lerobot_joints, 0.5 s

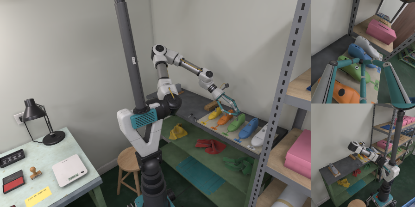R joints 133 12 84 137 10 18 -19, -72 -610 104, -79 -23 -57, -23 97 -6, 7, tips 0 -19 200, 5 3 199, -5 3 199. Torso joints 238. Base. Camera -764 304 813, 78 -39 -49, -49 -87 -9
{"j1.pos": 133.4, "j2.pos": 12.1, "j3.pos": 84.5, "j4.pos": 136.9, "j5.pos": 10.2, "j6.pos": 18.2, "j7.pos": -19.0, "grip.pos": 4, "thumb_x.pos": 0.0, "thumb_y.pos": -19.0, "thumb_z.pos": 200.3, "index_x.pos": 5.1, "index_y.pos": 2.5, "index_z.pos": 198.6, "middle_x.pos": -4.7, "middle_y.pos": 2.6, "middle_z.pos": 198.7, "t1.pos": 238.0, "forward.pos": 0.0, "left.pos": 0.0, "turn_left.pos": 0.0}

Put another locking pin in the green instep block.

{"j1.pos": 133.5, "j2.pos": 12.7, "j3.pos": 85.6, "j4.pos": 137.4, "j5.pos": 11.0, "j6.pos": 16.6, "j7.pos": -18.0, "grip.pos": 0, "thumb_x.pos": 0.0, "thumb_y.pos": -5.2, "thumb_z.pos": 196.1, "index_x.pos": -2.9, "index_y.pos": -9.0, "index_z.pos": 193.7, "middle_x.pos": 2.3, "middle_y.pos": -6.1, "middle_z.pos": 195.1, "t1.pos": 238.0, "forward.pos": 0.0, "left.pos": -0.1, "turn_left.pos": 0.0}
